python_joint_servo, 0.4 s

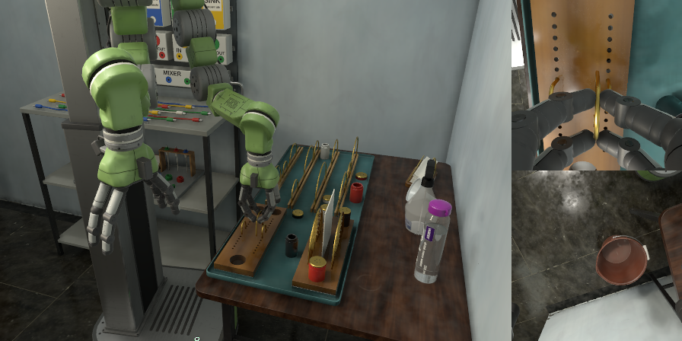R joints 70 -33 85 61 116 152 -15, 202 -536 274, 0 0 -100, 48 88 0, 126, tips 18 -74 147, 18 74 147, -18 74 147, -18 -74 147. L joints -54 26 0 68 142 115 6, 366 -194 93, -1 1 -100, 99 -17 -1, 0, tips 18 8 146, 18 -8 147, -18 -8 146, -18 8 146. Torso joints 777. Base. Camera 511 -1138 698, -14 88 -45, 99 16 -1
right.servo_j([1.225, -0.567, 1.491, 1.072, 2.026, 2.660, -0.268])
right.gripper.move(0.126)
right.move_thumb(0.018, -0.074, 0.147)
right.move_index(0.018, 0.074, 0.147)
right.move_middle(-0.018, 0.074, 0.147)
right.move_ring(-0.018, -0.074, 0.147)
left.servo_j([-0.940, 0.446, 0.004, 1.184, 2.472, 2.015, 0.099])
left.gripper.move(0.000)
left.move_thumb(0.018, 0.008, 0.146)
left.move_index(0.018, -0.008, 0.147)
left.move_middle(-0.018, -0.008, 0.146)
left.move_ring(-0.018, 0.008, 0.146)
torso.move(0.777)
base.move(0.000, 0.000, 0.000)

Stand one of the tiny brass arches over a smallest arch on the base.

right.servo_j([1.226, -0.566, 1.490, 1.070, 2.026, 2.661, -0.269])
left.servo_j([-0.938, 0.443, -0.004, 1.181, 2.492, 1.981, 0.114])
left.move_thumb(0.018, 0.004, 0.145)
left.move_index(0.018, -0.001, 0.143)
left.move_middle(-0.018, -0.003, 0.143)
left.move_ring(-0.018, 0.003, 0.144)
